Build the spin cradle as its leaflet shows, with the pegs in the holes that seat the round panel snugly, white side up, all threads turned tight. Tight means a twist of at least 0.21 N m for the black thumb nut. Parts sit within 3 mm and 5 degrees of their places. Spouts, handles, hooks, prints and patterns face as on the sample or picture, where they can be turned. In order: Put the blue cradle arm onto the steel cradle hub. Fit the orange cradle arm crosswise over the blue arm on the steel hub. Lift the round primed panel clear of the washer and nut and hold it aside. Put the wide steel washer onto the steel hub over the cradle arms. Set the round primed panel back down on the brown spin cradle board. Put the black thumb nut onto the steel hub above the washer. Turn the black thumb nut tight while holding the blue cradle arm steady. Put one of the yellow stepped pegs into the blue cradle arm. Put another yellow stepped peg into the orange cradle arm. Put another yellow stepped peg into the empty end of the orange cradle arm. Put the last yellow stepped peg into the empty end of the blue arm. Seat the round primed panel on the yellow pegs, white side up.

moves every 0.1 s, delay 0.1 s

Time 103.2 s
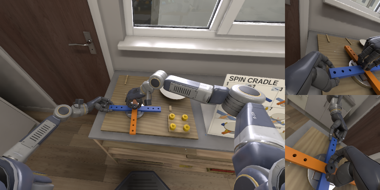C550 R492632341501600500406501533025t515526624i524567625m506566625r490541559l479540553e590577305 L458637342580560497497500400013t516473624i516434625m506455563r490457556l478458551e389600244 E500550

R501500499500538500500t502511498i499493499m500496499
R500499499501539500500i499493498
R500499499501543500500r499501499l500501499
R500500499500549500500t502509498i499495498m500497499
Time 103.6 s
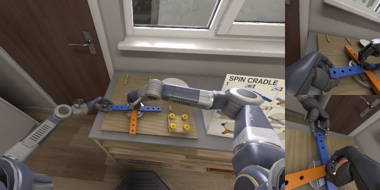C550 R492632341500600500434500575025t516526624i524567626m506566625r490542557l478541552e588579306 L458637342580560497497500400013t516473624i516434625m506455563r490457556l478458551e389600244 E500550

R500500500500553500500t502507498i499496499m500498499e456512511
R500499500500554500500t502506499m500499500
R500499499500554499500t501504500i500498500e445507508
R500499499500554499500t500501500i501500500m500500501
